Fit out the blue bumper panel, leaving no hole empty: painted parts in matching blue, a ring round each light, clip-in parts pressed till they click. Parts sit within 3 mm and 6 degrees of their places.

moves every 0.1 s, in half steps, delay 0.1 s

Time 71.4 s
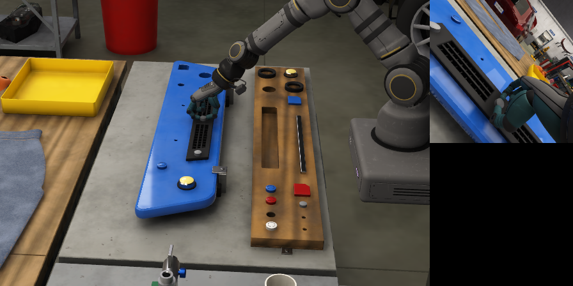C530 R497731677500600500400500497007t515525590i515551591m505538555e581635662

R500496500t500499500i500501500m500500501
R500492500t500499500i500501500m500500501
R500484500t500498500i500502500
R498478501t500497500i500502500
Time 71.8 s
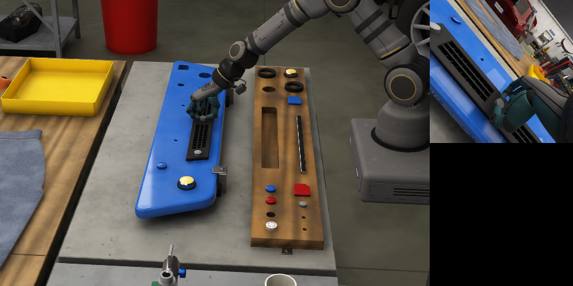C530 R497731677500600500400500497008t515524591i515553592m505538555e582635662

R488478499i500503500
R479486500t500499500i500503500m500499502
R477496499m500499504
R479504500i499501500m500500505
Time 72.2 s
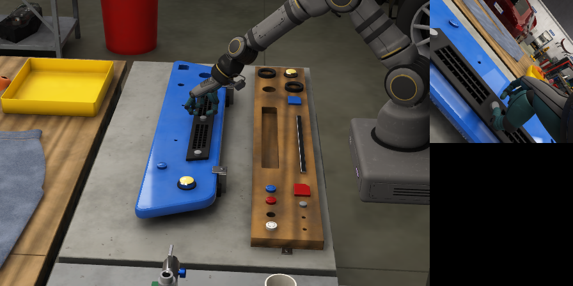C530 R496728677500600500400500497012t515521591i515556592m505537556e581634660

R487514500m500500505
R494522501
R498530501
R500536500
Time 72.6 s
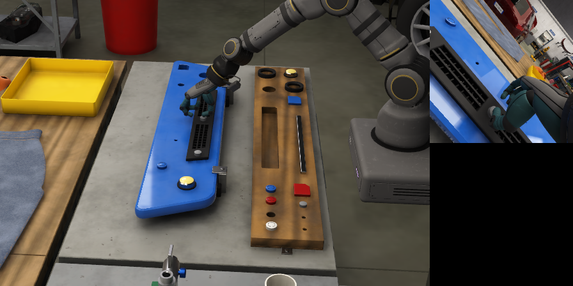C530 R493729676500600500400500497012t515522590i514557592m505537561e579636660

R500536500
R497530499t499499502
R496504500
R496480500t499498504
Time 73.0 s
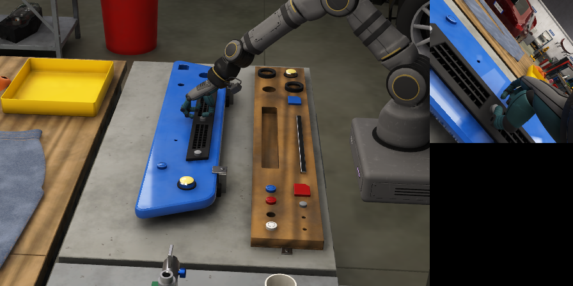C530 R494730677500600500400500497010t515524587i514557592m505537562e579637661

R496474500t500498505
Rt500498504
Rt500500501
Rt500500499
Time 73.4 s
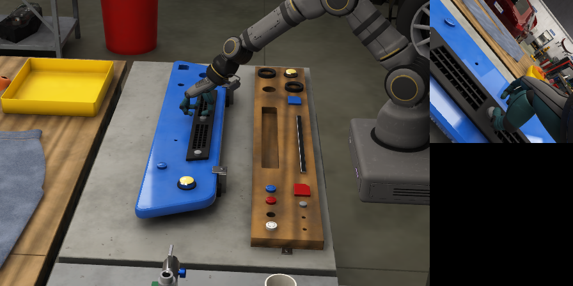C530 R493728677500600500400500497013t514521591i514557592m505537562e580636660

Rt500501499
hold
R502496492t500498500i500503500
R513494477
R525492453
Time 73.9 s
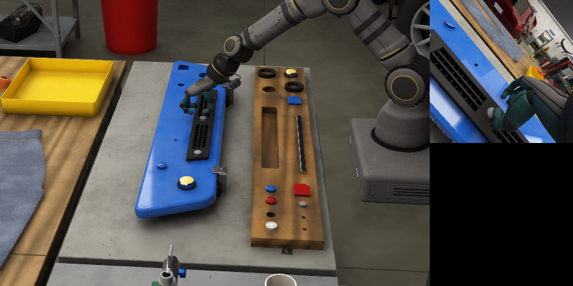C530 R494727676500600500400500497014t514521591i514558592m505537562e580635659

R540494427
R553496404500502500500
R563498385499506498500
R572500376499510498500
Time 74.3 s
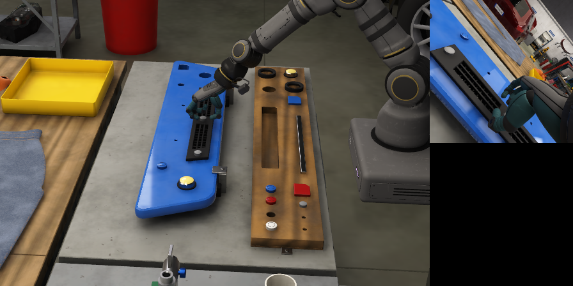C530 R500726665499600500400499497016t514520591i514560592m505537562e584630656

R576502371499512498500
R582502373500512500500
R585502374500514500500
R588502376500512500500
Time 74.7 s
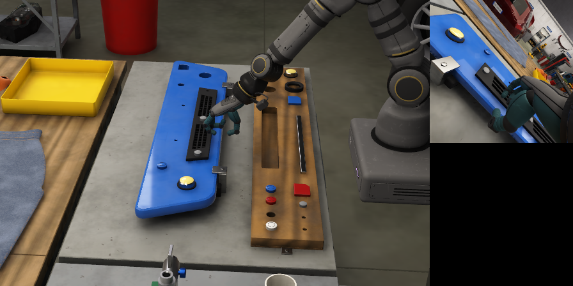C530 R512726644500600500400500504016t514520591i514560592m505537562e591623646

R590502380500512500500
R594502382499512498500
R597502385499514498500
R602502385499514498500
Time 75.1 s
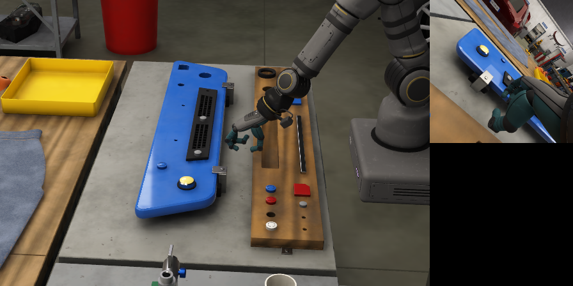C530 R526726625499600500401499511016t514520591i514560592m505537562e600619634

R604504388501512497500
R605506390501512497500
R606508392501512497500
R600516399499512498500
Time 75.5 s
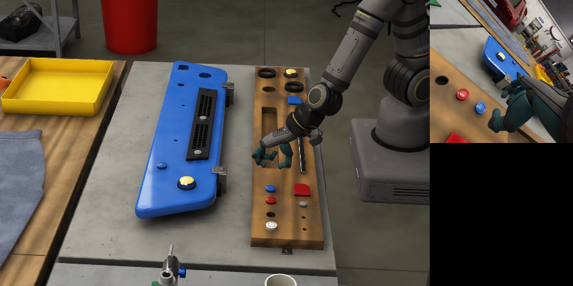C530 R542727607500600500402500518016t514520591i514560592m505537562e607617630

R588526410
R568538432499506498500
R544544454
R522538477
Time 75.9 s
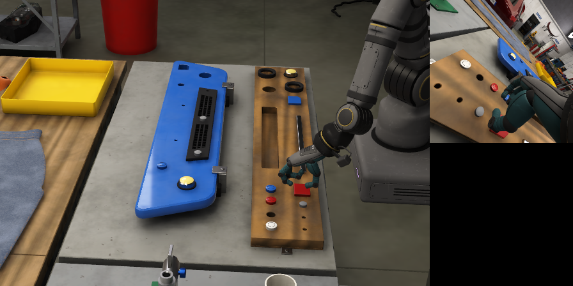C530 R556731593500600500403500523016t514520591i514560592m505537562e608618624

R509524491
R502512499
hold
hold
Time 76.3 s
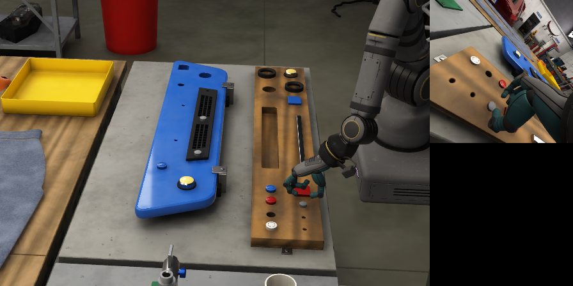C530 R558735591500600500403500523016t514520591i514560592m505537562e604620620

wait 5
R496498502
hold
hold
R499500503
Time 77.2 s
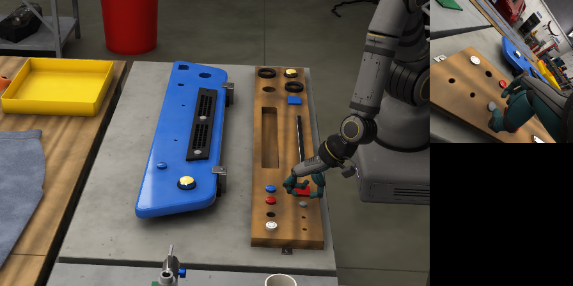C530 R557735591500600500403500523016t514520591i514560592m505537562e604620620

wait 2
R500508500
R500516500501500502500
R502528499e486514474
R500534500e481518469
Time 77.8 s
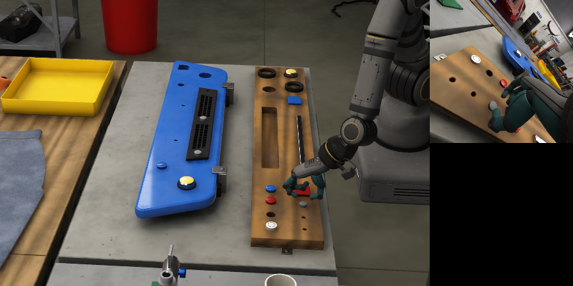C530 R558737591500600500403500523016t514520591i514560592m505537562e603620619

R500530500e483516473
R500522500
hold
hold
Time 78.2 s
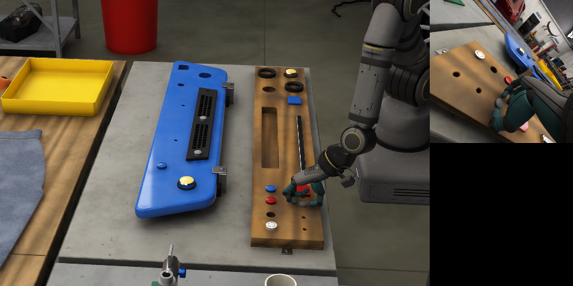C530 R558741591500600500403500523016t514520591i514560592m505537562e601623615

hold
hold
Rt500505500i500495500
hold
Ri501495500
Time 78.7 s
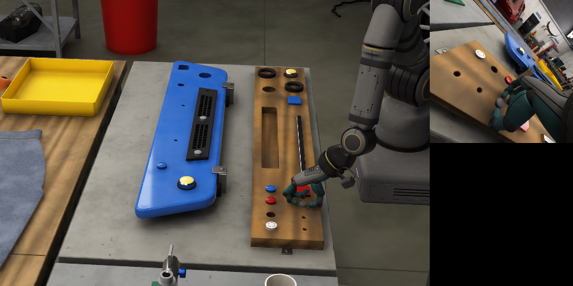C530 R558741591499600500403499523012t514522591i514557591m505537562e600623615

Ri501495500
hold
Rt500502500i500495501
Rt501499499i500499499
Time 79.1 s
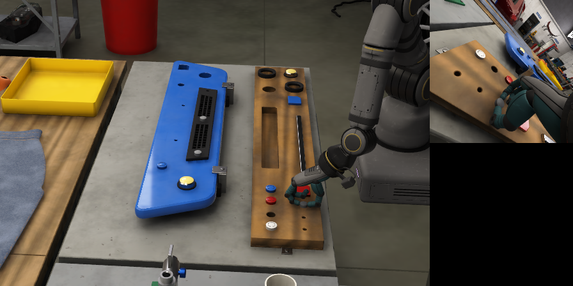C530 R558741591500600500403499523007t514524591i515553592m505537562e600623615

Rt500502498i500498498m500500498
R499496503m500500497
R499486503t500504499i500496499
R499464503t501503499m500500497
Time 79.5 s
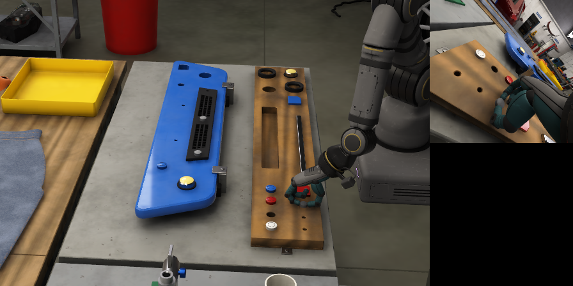C530 R558741591500600500403500523007t514525590i515552591m505537560e600623615

R499442503
R490420515i501496499m500500497
R475406538t500503499
R454414567
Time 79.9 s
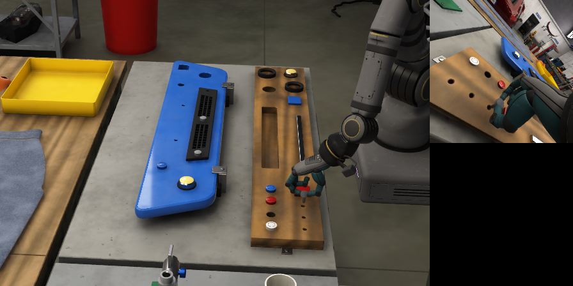C530 R557732592500600500403499523006t515525590i515551591m505537556e605619620

R436438593500498500500m500500498
R425466610
R418484618500496500500
R416494624
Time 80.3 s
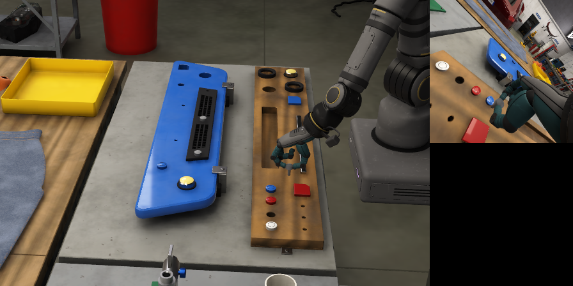C530 R547723605500600500402500522006t515525590i515551592m505537554e614616631

R417498625
R417500625500498500500
R417500625
R418500627501496502500
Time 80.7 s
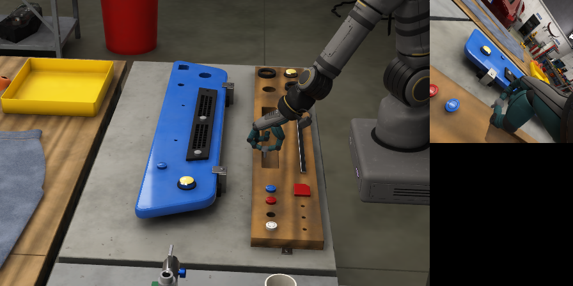C530 R534723625500600500402500521006t514525590i515551592m505537554e611616634

R422498630
R427498632
R433498633500498500500
R435498634500498500500
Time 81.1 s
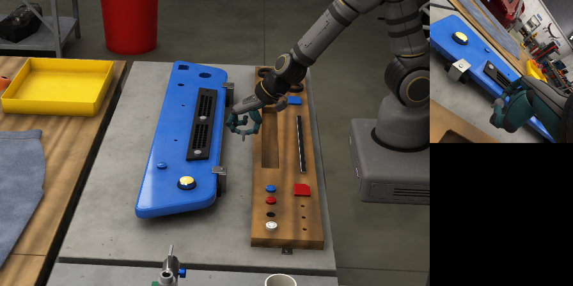C530 R522723645500600500402500519006t514525590i515551592m505537554e602618636

R439498637500496500500e446526556
R443498639
R448498641
R453498643500498500500
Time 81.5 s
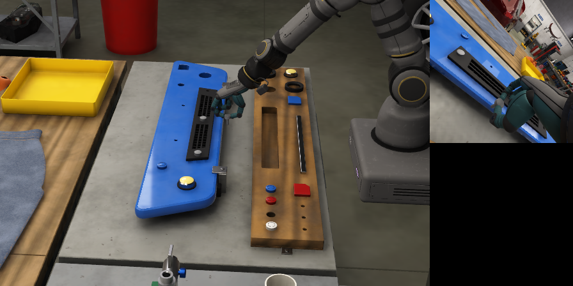C530 R512723666500600500401500517006t514525590i515551592m505537554e593622643

R461498643501498502500
R466498645501496502500
R470500645
R473500646
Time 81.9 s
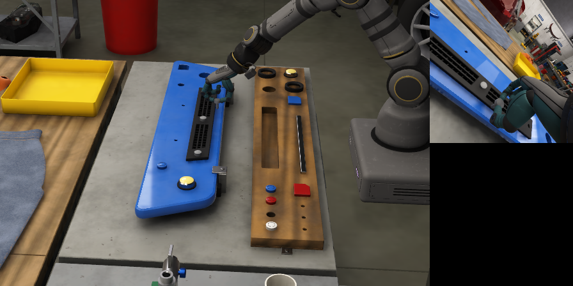C530 R506723689500600500401500516006t514525590i515551592m505537554e586628652

R473500646500498500500
R477500639
R480502624
R485506599
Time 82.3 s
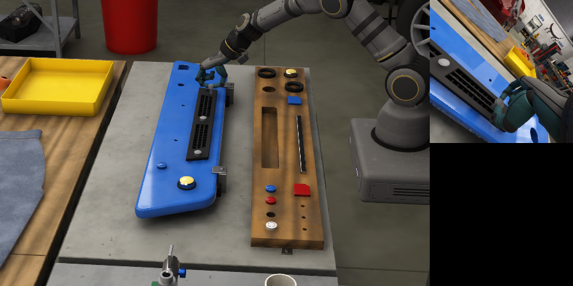C530 R502723709500600499401500515006t514525590i515551592m505537554e579638662

R487512570
R491512543
hold
hold
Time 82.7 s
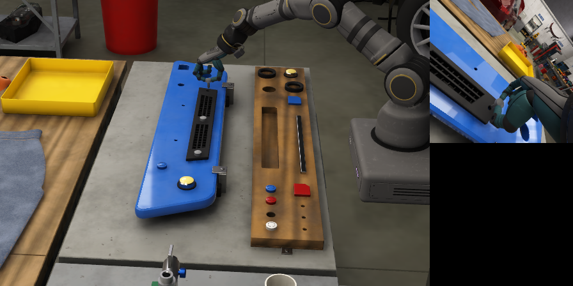C530 R500724723500600499401500514006t514525590i515551592m505537554e576647669

hold
hold
R500500500
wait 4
R500502496
R499506494t500502500i500496498
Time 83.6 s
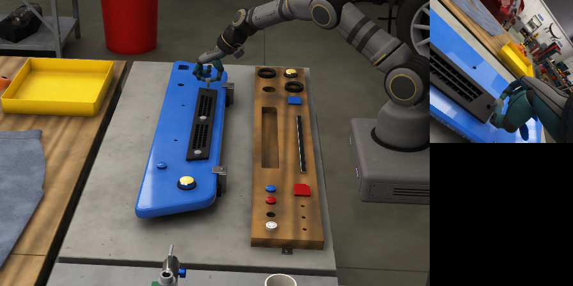C530 R500725723500600500401500515006t514525590i515551592m505537554e576647670

R499512494
R500516496e494506497
R501522497
R502524499
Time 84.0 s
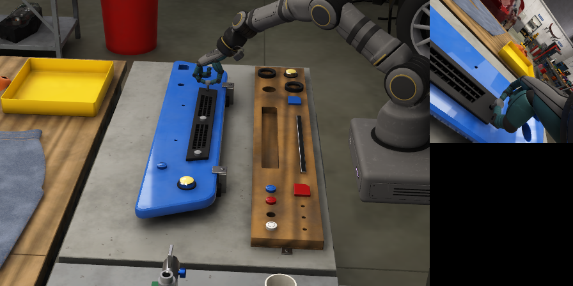C530 R500726722500600500401500515007t514524591i515551591m505537554e576648670

R502526499
R500526500
hold
R500512500
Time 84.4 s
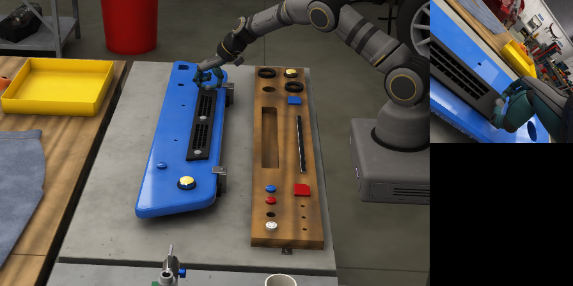C530 R500731722500600500401500515007t514524591i515551591m505537554e575649670

hold
Rt500503499
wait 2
R502500499t500501500i500498499
R502498499t501500500i500499500
R502496499t500499500i500501500
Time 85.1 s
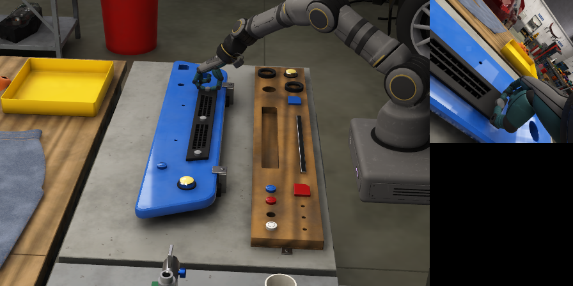C530 R500732722500600500401500515007t514525591i515551591m505537554e574650671

R500492500t500498500i500502500
R500484500t500497500i500502500
R496476500i500502500
R488476502i500502500
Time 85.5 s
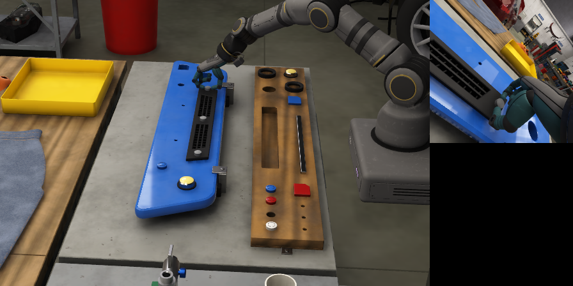C530 R500730722500600500401500515011t514522591i515554592m505537554e575650670

R479484502i500502500m500500504
R477496503m500500505
R480504501t500501500m500500505
R489514501m500500504
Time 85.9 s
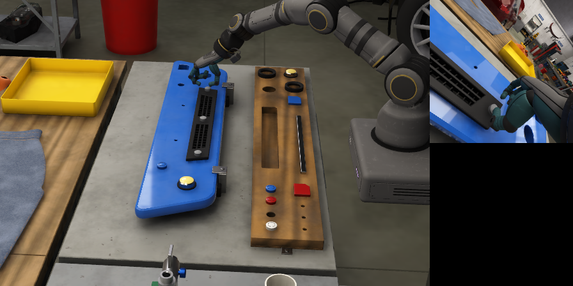C530 R497728723500600500401500515012t514521591i515556592m505537558e574650670

R494520501m500500503
R498530501
R499536498
R499536498
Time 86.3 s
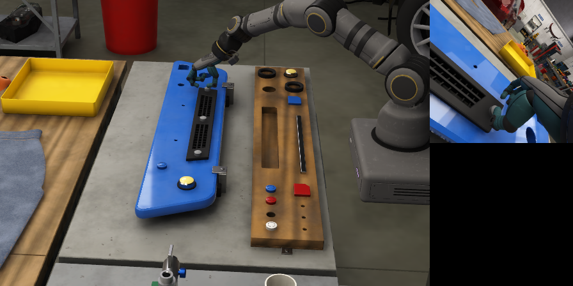C530 R496730723500600500401500515011t514523589i515556592m505537562e573653671

R497528499t500499502
R496490500
R496454500t500498504
R496448500
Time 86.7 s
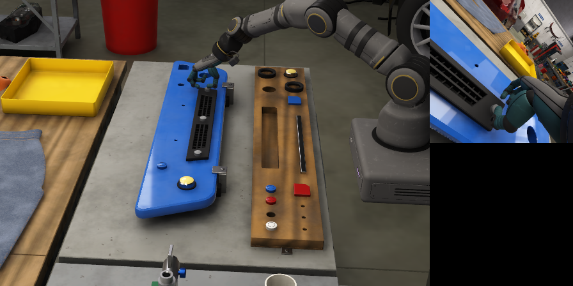C530 R497730723501600500401501515011t514523589i515556592m505537562e573653671

R500454500
hold
Rt500500499m500500501
hold
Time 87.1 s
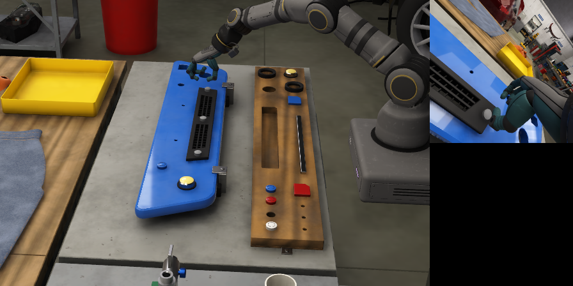C530 R496724723500600500401500515012t514522591i515556592m505537562e574650669

hold
Rt500500501i499502502
Rt500495507i499508508m499501509
Rt500483513i500520513m499508526
Rt500474512i502526510m498531539
Rt499475506i503520504m499550532
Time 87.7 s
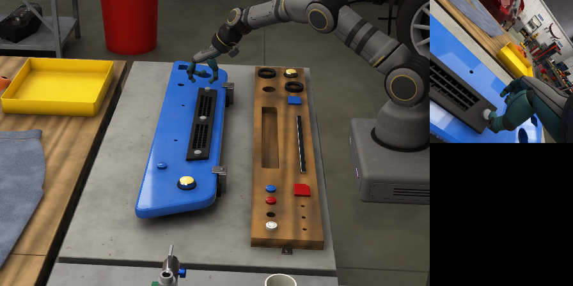C530 R496724723500600500401500515032t514511601i514572604m504540582e574650669

Ri502511499m499538516
Rt499492499i502505499m500524502
Rm500511499
hold
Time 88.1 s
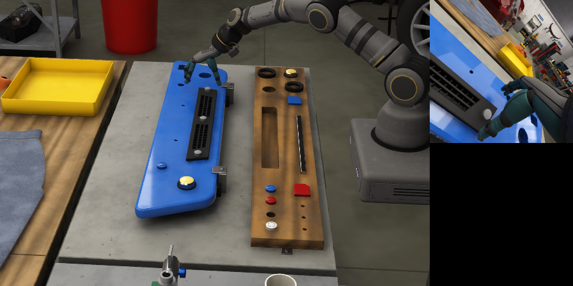C530 R496724723500600500401500515080t513490604i517587605m503585606e574650669

hold
R514496506t500509501i500495501m500496500
R532492513
R560492523500498500500i500496501m500496500
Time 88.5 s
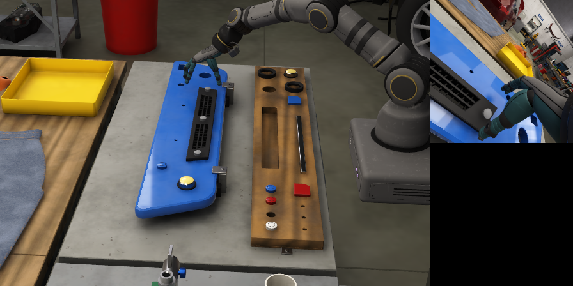C530 R497724723500600500401500515079t513494604i517585606m503587606e574650670

R583494528i501500499m500496500
R606500537500496500500i501502499m500496500
R619500541500496500500i500503498m500496500e550460517
R625502544500494500500i500503498e551464520
